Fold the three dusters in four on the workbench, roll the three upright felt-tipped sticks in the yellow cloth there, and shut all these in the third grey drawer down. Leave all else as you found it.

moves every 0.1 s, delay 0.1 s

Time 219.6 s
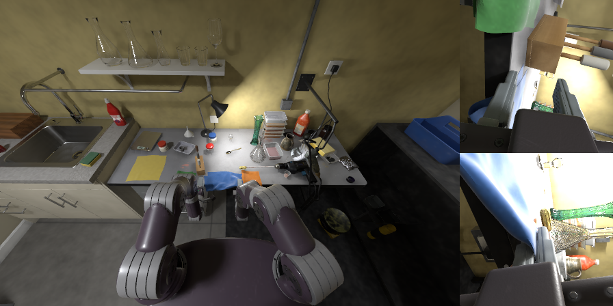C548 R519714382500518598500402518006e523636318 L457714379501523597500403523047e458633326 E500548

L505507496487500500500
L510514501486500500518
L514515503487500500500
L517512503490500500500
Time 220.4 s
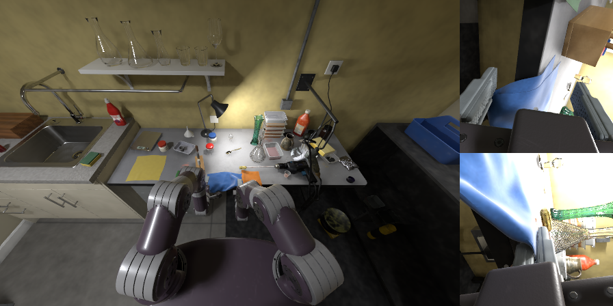C548 R519714382500518598500402518006e523636317 L467722379501549587501413549094e467625328 E500548

L516503500
L512502499499500500500
L507500499
hold
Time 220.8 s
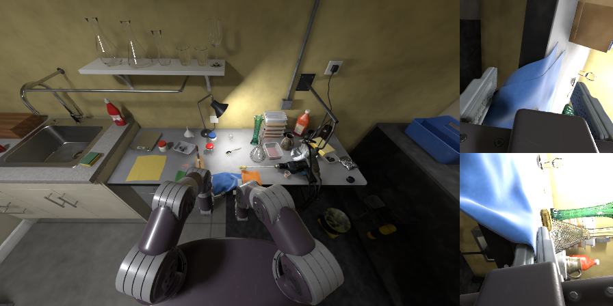C548 R518714382500518598500402518006e522636317 L472723379500550587500413550094e473626327 E500548

hold
hold
L498501499500501501500
L496501498500501502500
L493501496500501503500
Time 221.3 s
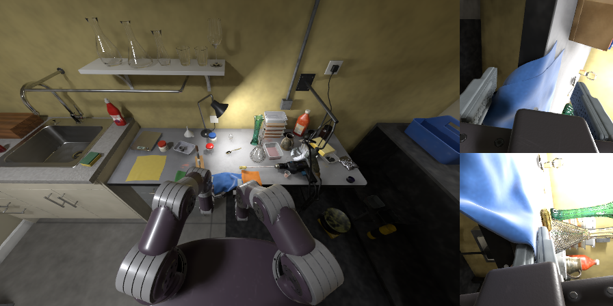C548 R518714382500518598500402518006e522636317 L472723379501550587501413550094e473625327 E500548

L491500495500502504500
L490501495500503504500
L490501495500503504500
L490502495500502505500
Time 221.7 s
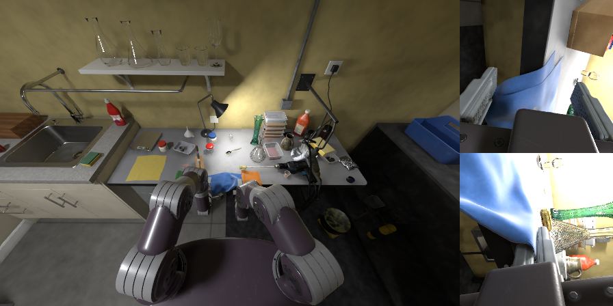C548 R518714382500518598500402518006e523636317 L468723378501550587507414550094e469625327 E500548

L491502495500502505500
L492502495500503505500
L494502495501503505500
L495504495500502504500
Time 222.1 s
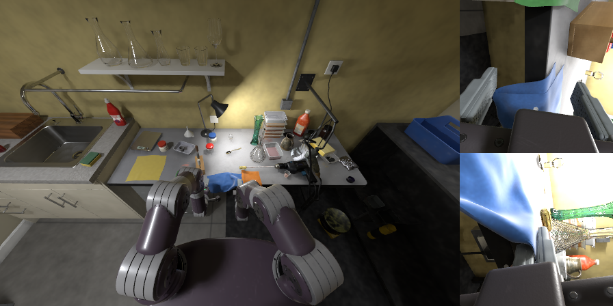C548 R519714382500518598500402518006e523636317 L463724376501550586516415550094e465626328 E500548

L496505495500502503500
L497506496500501502500
L497508496
L499507497
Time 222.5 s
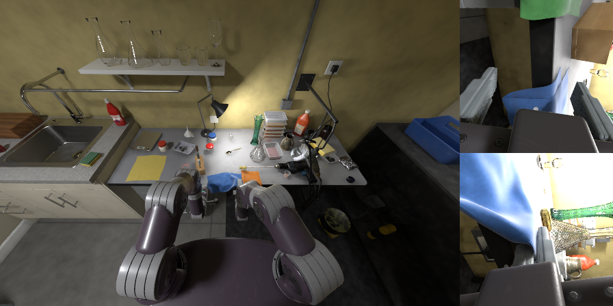C548 R519714382500518598500402518006e523636317 L461726374501550587521415549094e463628327 E500548

L500506497
hold
hold
hold
